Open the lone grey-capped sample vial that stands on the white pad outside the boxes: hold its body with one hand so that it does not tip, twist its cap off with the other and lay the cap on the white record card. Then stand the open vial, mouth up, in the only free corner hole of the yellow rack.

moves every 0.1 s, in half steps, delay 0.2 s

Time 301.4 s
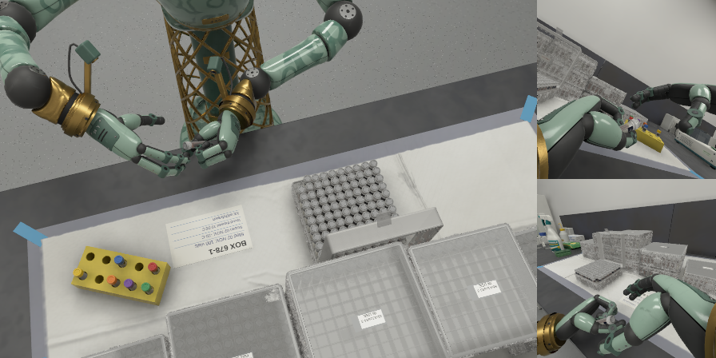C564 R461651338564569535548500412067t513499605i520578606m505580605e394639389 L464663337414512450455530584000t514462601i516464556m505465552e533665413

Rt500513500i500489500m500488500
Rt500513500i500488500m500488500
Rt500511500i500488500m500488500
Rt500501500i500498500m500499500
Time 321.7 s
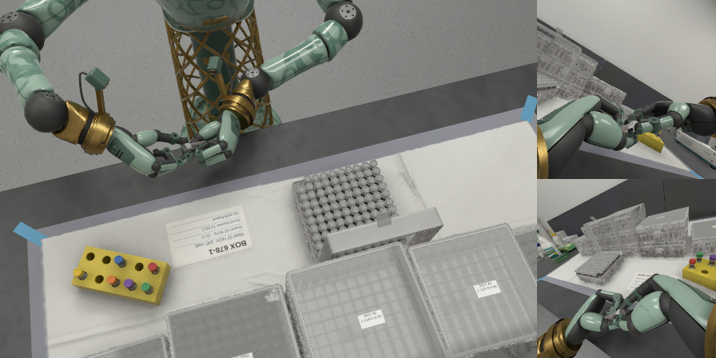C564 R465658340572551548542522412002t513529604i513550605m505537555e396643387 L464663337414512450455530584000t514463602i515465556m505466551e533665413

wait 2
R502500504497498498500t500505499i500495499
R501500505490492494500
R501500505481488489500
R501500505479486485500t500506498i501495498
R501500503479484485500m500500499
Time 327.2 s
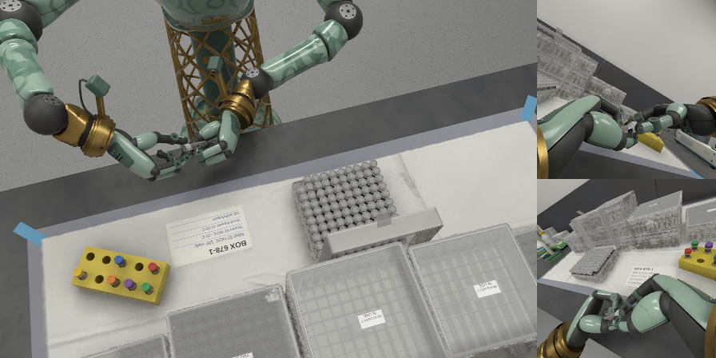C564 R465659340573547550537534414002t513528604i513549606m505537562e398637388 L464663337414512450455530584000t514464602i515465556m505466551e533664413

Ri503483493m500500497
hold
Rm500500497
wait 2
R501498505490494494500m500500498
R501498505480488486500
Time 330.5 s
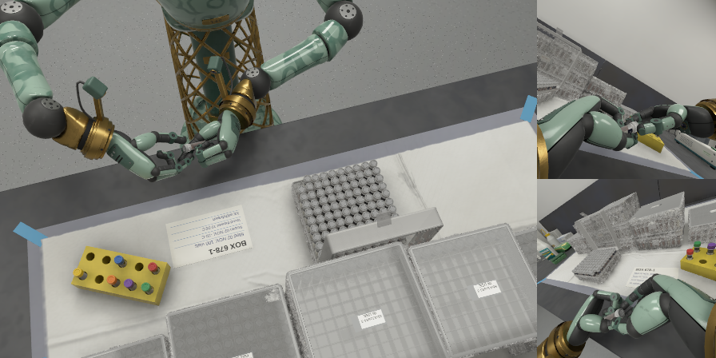C564 R465659340573545551538535415008t513525604i513554605m506537562e399637387 L464663337414512450455530584000t514464602i515465556m505466551e533665413

R500500504500500500500t500504500i501496500
Ri501495500
Rt500504500
Rt500503499i500497499
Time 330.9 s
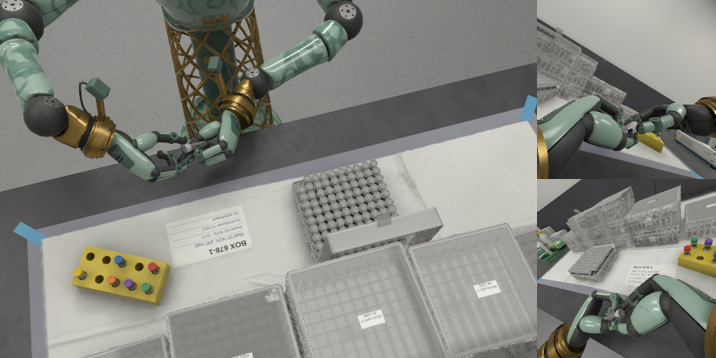C564 R465659339573545551536537415007t513525604i513553605m506537562e399637387 L464663337414512450455530584000t514464602i515465556m505466551e533664413

Rt501512496i502489495m500500498
Rt502522491i504480490m500500497
R501500505t503527487i505475487
Rt503529486i505475486m500500497
Rt504530485i506474485
Ri506473485m500500497
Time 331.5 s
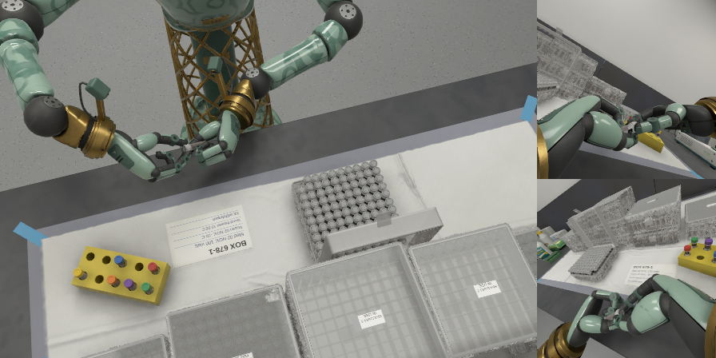C564 R465659340573545551536538415000t513529604i514548604m506537559e399637387 L464663336414512450455530584000t514464602i515465556m505466551e533664413

Rt504528486i505474486
R501500505498498499500t504526488i505477488m500500497
R501498505488492493500t503524489i504478489e504520493
R501498505479486485500t503522490i504480490m500500498
R501500505474484482500t502520492i503482492m500500498
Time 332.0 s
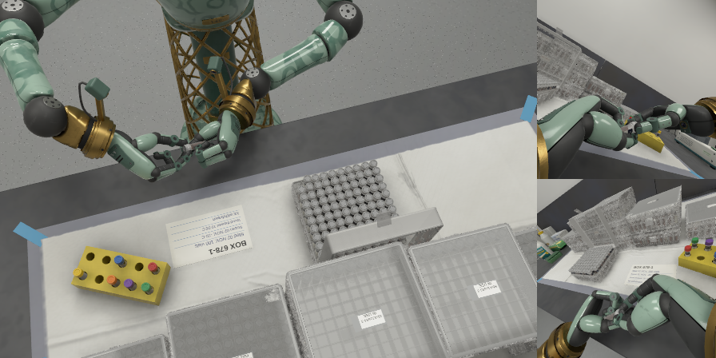C564 R465659340573545551538536415001t513529604i514548604m506537555e399637387 L464663337414512450455530584000t514464602i515465556m505466551e533664413

R501500505472482481500t501519492i503483492m500501498
R501498505470482480500t500518493
R502498504474484482500t501517494i501484493
R502500504484490488500
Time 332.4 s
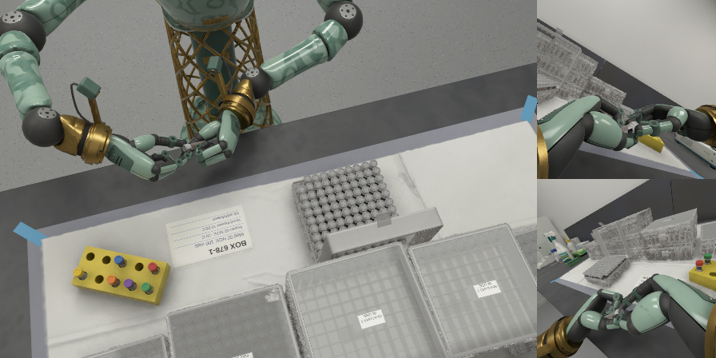C564 R465659340573546552552512416001t513529604i515548605m506538553e397642387 L464663337414512450455530584000t514464602i515465556m505466551e533664413

R501500505t503517493
hold
hold
R501500505490494494500t502520492i503482492
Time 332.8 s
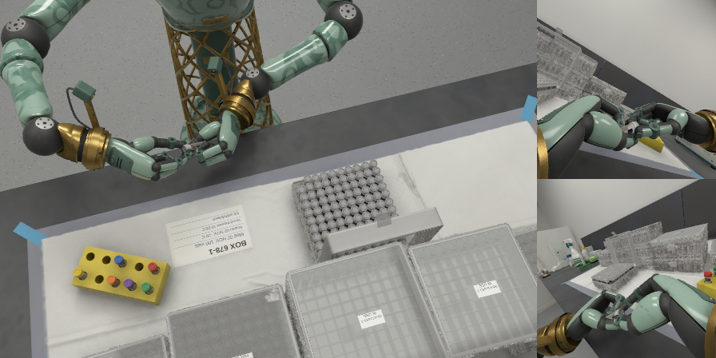C564 R465659339573545551558500418001t513529604i513548605m506538553e397646387 L464663336414512450455530584000t514464602i515465556m505466551e533664413

R501500505479488488500t503521491i504481491
R501500505475484483500i503480490
R501498505474484482500
R501500505475484483500
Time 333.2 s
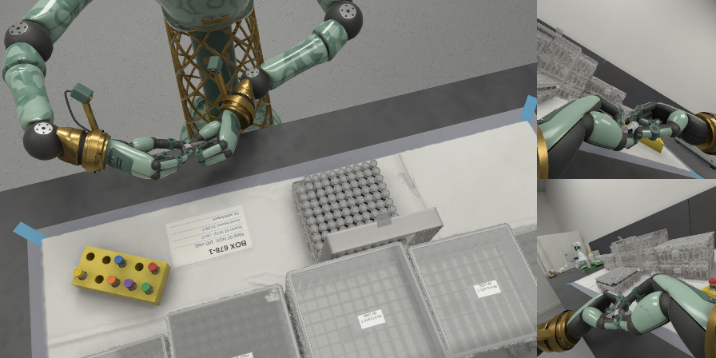C564 R465659340573546551562488422001t512529604i514548605m506538553e398647386 L464663337414512450455530584000t514464602i515465556m505466551e533664413

R501500505477486484500
R502500508485492491500
R502498508
R500498507500500500500
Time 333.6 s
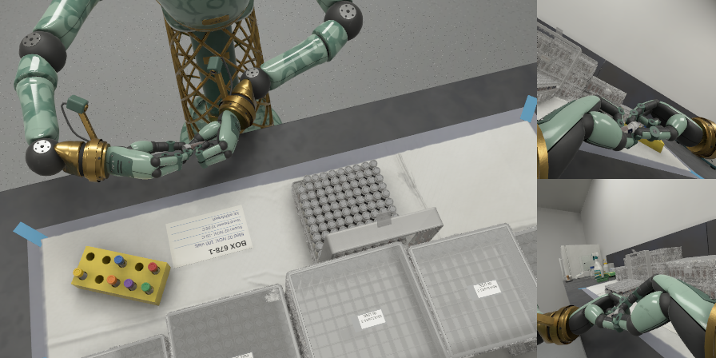C564 R465659339573545551567467434001t514529604i514548605m506538553e403651384 L464663336414512450455530584000t514464602i515465556m505466551e533664413

hold
hold
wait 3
R502498508t500520491i503481491
hold
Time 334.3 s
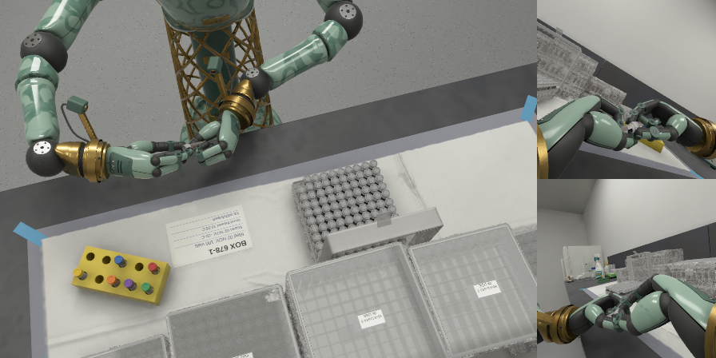C564 R465659339573546551567466434001t514529604i514548605m506538553e403651384 L464663336414512450455530584000t514464602i515465556m505466551e533664413

hold
hold
Rt502510497i500489496
Rt501500500i499500500
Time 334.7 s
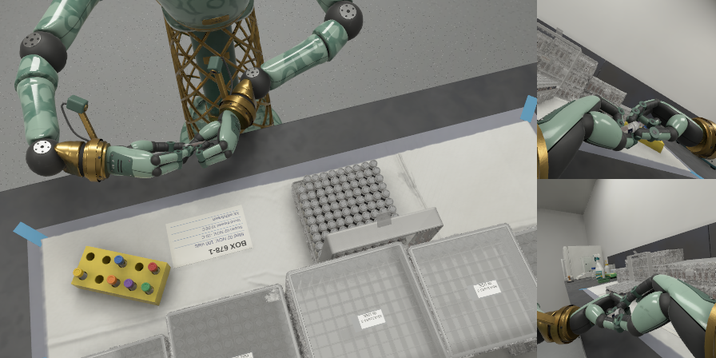C564 R465659340573546551567467434001t512530603i517548605m506538553e403651384 L464663336414512450455530584000t514464602i515465556m505466551e533664413

Rt501498500i499502500
Rt500497500i499503500
hold
Rt500499500
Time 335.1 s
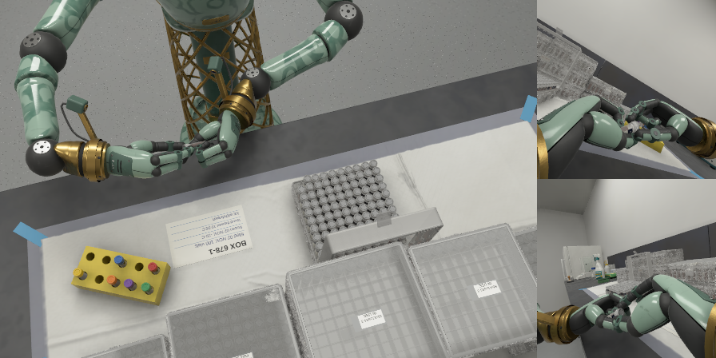C564 R465659339573546551567467434004t512527604i516550605m506538553e403651384 L464663337414512450455530584000t514464602i515465556m505466551e533665413

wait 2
R495496504502500501500
R490492501503502502500
R491492499503502502500i499501500m500499503
R492490502502502504500t500499500i498502500m500499506 L501496505499500502500
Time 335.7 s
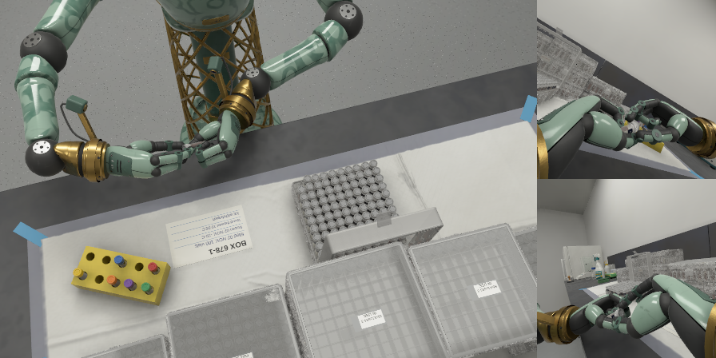C564 R464659339573545551567467434006t512526604i516551605m506538553e403651384 L464663337414512450455530584000t514464602i515465556m505466551e533665413

R498480508498504511500t500499501m500498506 L503486507496500507500
R502466513496506519500i498502500m499500506 L504472509492502514500
R508456519500510528500 L503462514488504521500
R512452523502516536500m500500502 L504460516485504526500
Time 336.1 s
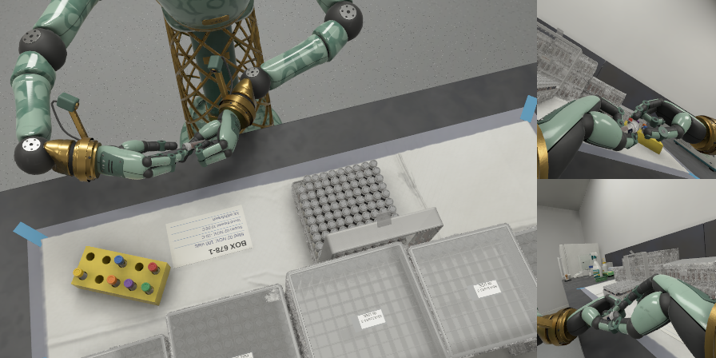C564 R462656338572548550567471432007t512525604i514553605m506536558e403648384 L464662337414510450454530584000t514464602i515465556m505466551e533665413

R512454523501520538500m500500502 L505460515484504527500
R511456521501522538500 L504460512484502527500
R512458519501524538500e514446511 L504464512484502527500
R513460517499524537500 L504466512484504527500
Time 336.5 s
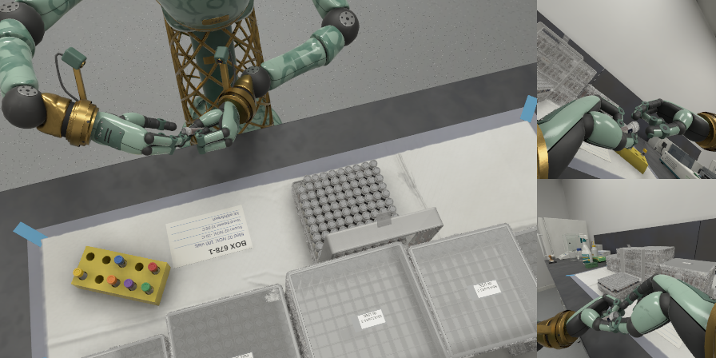C564 R464647341563565543565487425008t512525605i513554605m505536561e398636388 L465653339413489452451531582000t514464602i515465556m505466551e532671415

R513462517497524536500 L504466512484504527500
R512462519497526536500 L502466513484502527500
R512464519497526533500 L502464513484502527500e464512497
R512466519497526533500 L502466513484504527500
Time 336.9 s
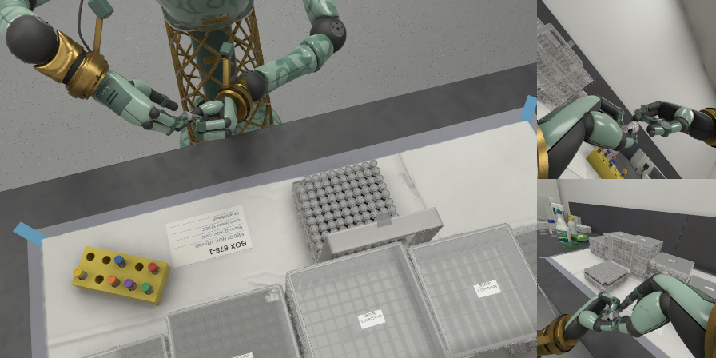C564 R465638344549581532551503414008t512525605i513554605m505536562e402623391 L466645341416466457447530579000t514464602i515465556m505466551e527677416

R513466517495528532500 L502468513484504527500
R513468517492528533500 L503468511484504527500
R513470517490530532500 L503466511484504527500
R511470516489530531500 L503468511484504527500
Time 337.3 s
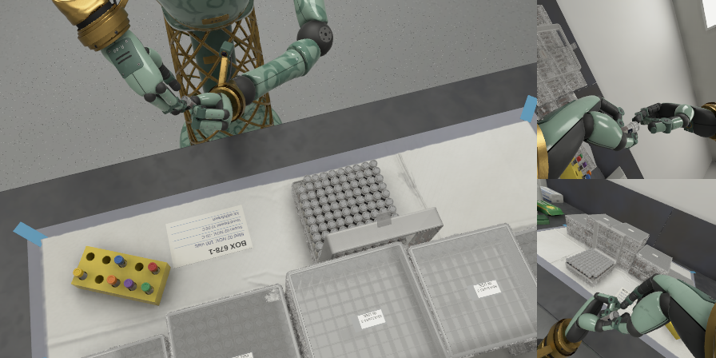C564 R467631346532592521530511405008t512525605i513554605m505536562e411612397 L466637343425445464443528577000t514464602i515465556m505466551e520679415

R510476515489530531500 L501474510484502527500
R511484513488528528500 L499480509485502526500
R508492510488520523500 L499490506487502522500
R505500508491510518500 L500496504490502517500
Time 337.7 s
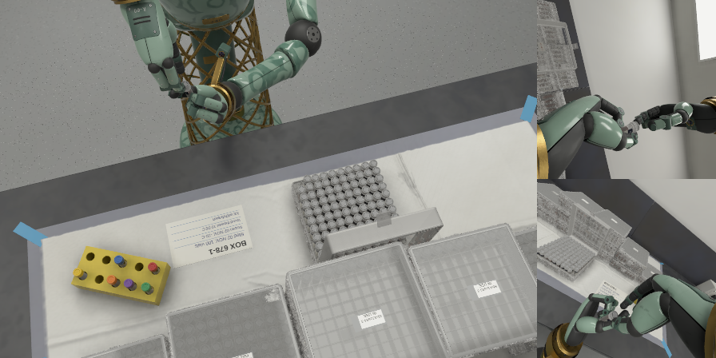C564 R469625349513599508506507400008t512525605i513554605m505536562e425605403 L467630345437426474439526575000t514464602i515465556m505466551e514675412

R501504505 L501500503495502509500
L501500503
hold
hold
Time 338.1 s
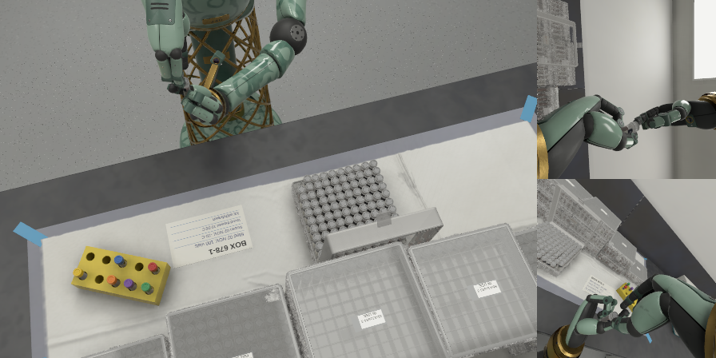C564 R470624349500600501495501400008t512525605i513554605m505536562e432604405 L467628345447417482438524574000t514464602i515465556m505466551e507673411

R501500505497500501500
hold
R500502504500500500500
L504498505
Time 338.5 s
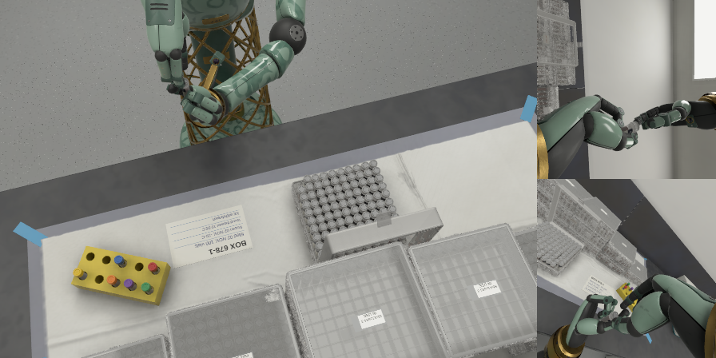C564 R470624349500600500495500400008t512525605i513554605m505536562e431604406 L467628345447418481438524574000t514464602i515465556m505466551e507673411

hold
hold
L501500505499500502500
hold
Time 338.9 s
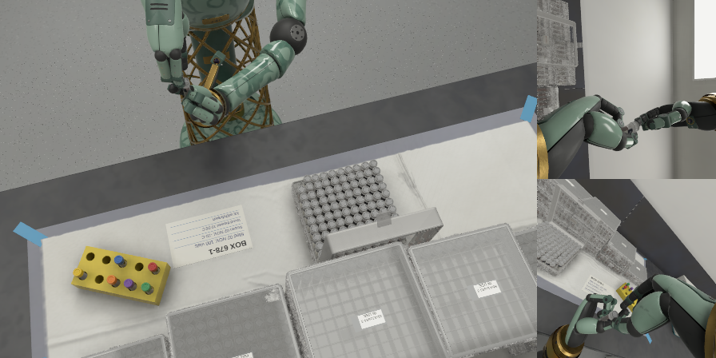C564 R470624349500600501495501400008t512525605i513554605m505536562e431604406 L467628345447418481438524574000t514464602i515465556m505466551e507673411

R501504503
R502512501
R500516500
R501518503
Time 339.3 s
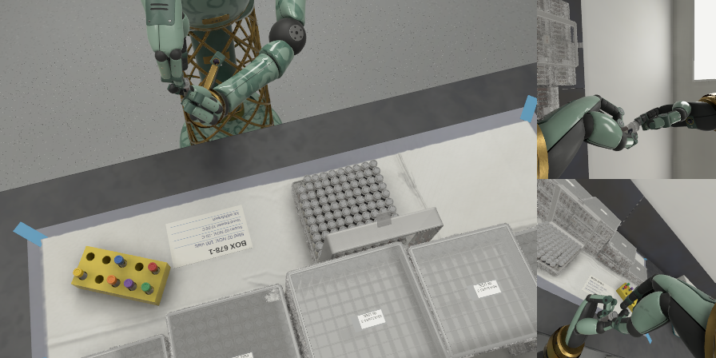C564 R470624349500600500495501400008t512525605i513554605m505536562e431604405 L467628345447417482437523574000t514464602i515465556m505466551e507673411

R500516504
R500512504
hold
hold
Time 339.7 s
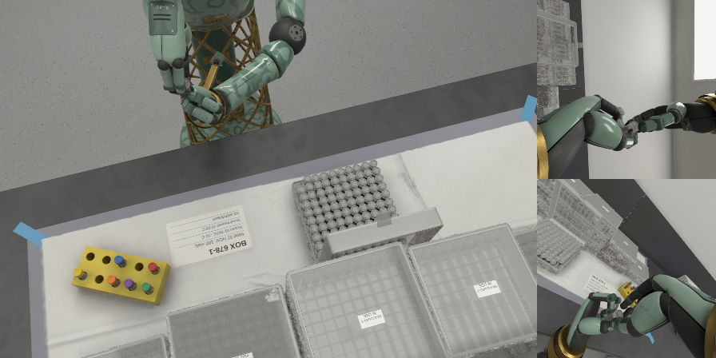C564 R470628349500600501495501400008t512525605i513554605m505536562e429604405 L467628345447417482437523574000t514464602i515465556m505466551e507673411

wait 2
R501502503
R499504502e503512488
Re503510488
hold
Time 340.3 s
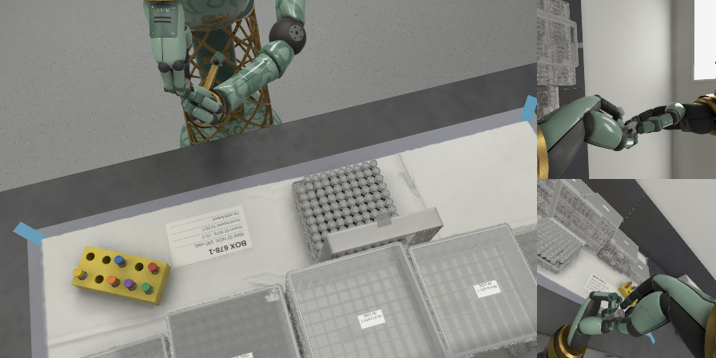C564 R470629349500600501495501400008t512525605i513554605m505536562e428604405 L467628345447417482437523574000t514464602i515465556m505466551e507673411

hold
hold
R501500505t500505500i500496500
R503500507
Rt500501500i500495500
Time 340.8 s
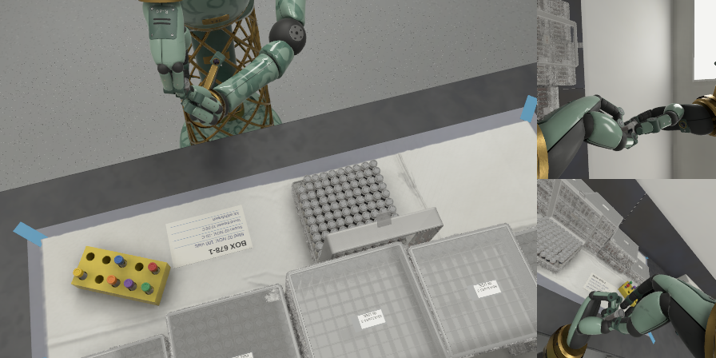C564 R469629349500600501495501400008t512525605i513554605m505536562e428605404 L467628345447417482437524574000t514464602i515465556m505466551e507673411

R501500505t501508497i501494498m500500499
R500500504t502516494i502487495m500500497
R500500504500498500500t502513496i502491496
R501500503500482500500t502517493i502486493m500500497
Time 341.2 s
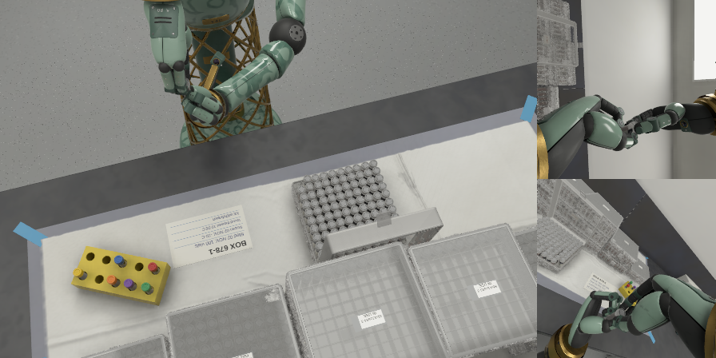C564 R470629349500600501495501400002t512528604i514549605m505536562e428604404 L467628345447417482437524574000t514464602i515465556m505466551e507673411

R501500503500462500500t503523490i503481490m500500497
R500500504500444500500t503525489i504479490
R500500504500432500500t504528486i505476487m500500497
R501500503498426499500
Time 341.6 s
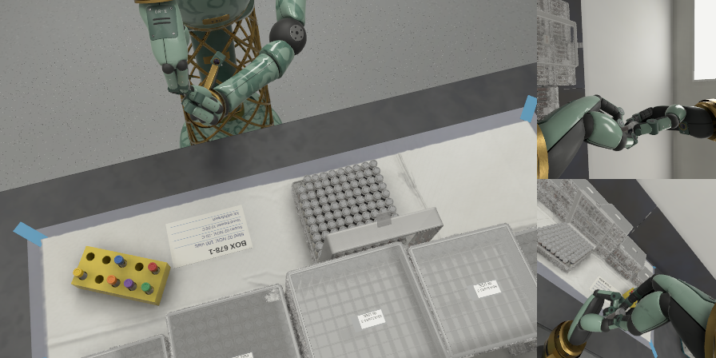C564 R470629349500600501515501401000t512529604i515548604m505537558e425604404 L467628345447417482437524574000t514464602i515465556m505466551e507673411

R501500503498428499500i504475486m500500497
R502500504500438500500t505526488i504477488
R502500504500452500500t504525488i504478489m500500498
R502500504500472500500t503523489i503479490m500501498
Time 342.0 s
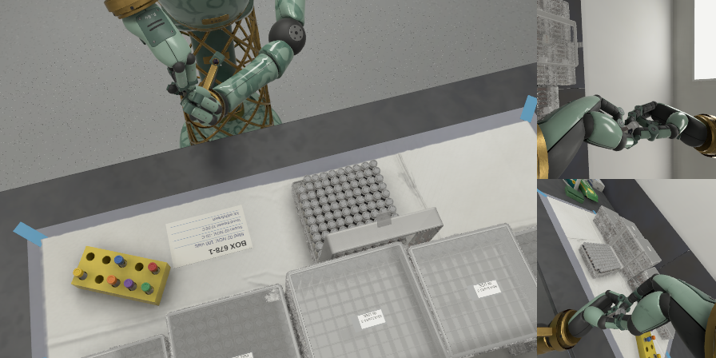C564 R469629349500600500563500423000t512530604i514548604m505537555e417608399 L467628345447417482437524574000t514464602i515465556m505466551e507673411

Rt503522490i503481491 L503498507
Rt502521491
Rt501520492i502482492
Rt500515495i502487495
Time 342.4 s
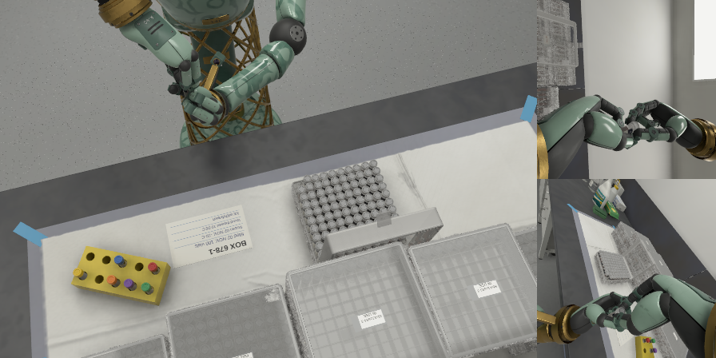C564 R470629349500600501576500435001t514530604i514549604m505538553e417610397 L467628345447417482437524574000t514464602i515465556m505466551e507673411

Rt500505499i500495499
Rt500499500i496501500
Rt500498500i499502500
Rt500498499i499502499
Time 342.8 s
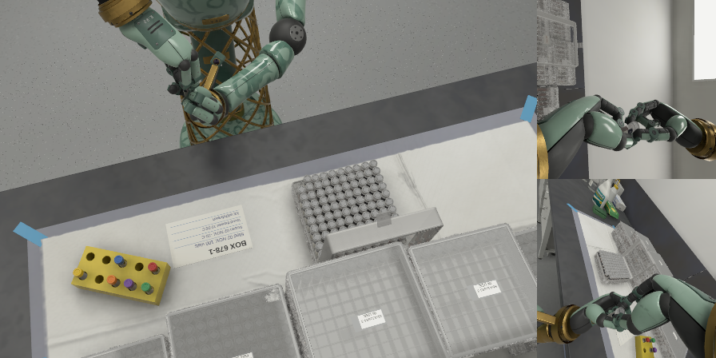C564 R470629349500600501576500435002t514529604i515550605m505538553e417610397 L467628345447417482437524574000t513464602i515465556m505466551e507673411

hold
hold
R501500505500508500500i500499500
R501500505500520500500e501502498
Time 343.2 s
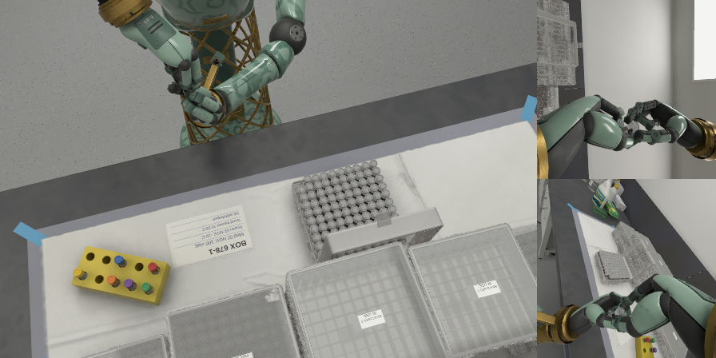C564 R470629349500600501576500435005t514527604i514552604m505538553e417610397 L467628345447417482437524574000t514464602i515465556m505466551e507673411

R501500505500544500500t500499500m500500501
R500500504500568500500t499502500m500499509
R501500505499582502500t499507498i500495498m500499507
R502500504499584502500t500512497i501490497m500500502
